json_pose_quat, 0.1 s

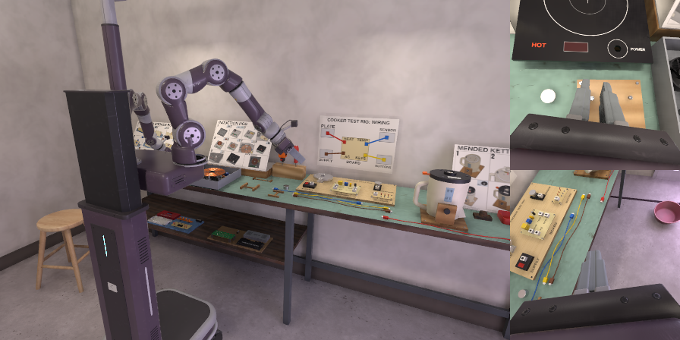R 366 -520 250, 32 -64 -70, -89 -46 1, 0. L 593 381 77, 64 -10 -77, -16 -99 0, 19. Base. Camera -791 -884 575, 85 43 -29, 45 -90 -1
{"right": {"position": [0.366, -0.520, 0.250], "rotation": [0.206, 0.786, -0.480, 0.331], "gripper": 0.000}, "left": {"position": [0.593, 0.381, 0.077], "rotation": [0.027, 0.937, -0.076, 0.341], "gripper": 0.019}, "base": [0.000, 0.000, 0.000]}

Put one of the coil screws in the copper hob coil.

{"left": {"position": [0.592, 0.380, 0.052], "rotation": [0.027, 0.936, -0.075, 0.342]}}
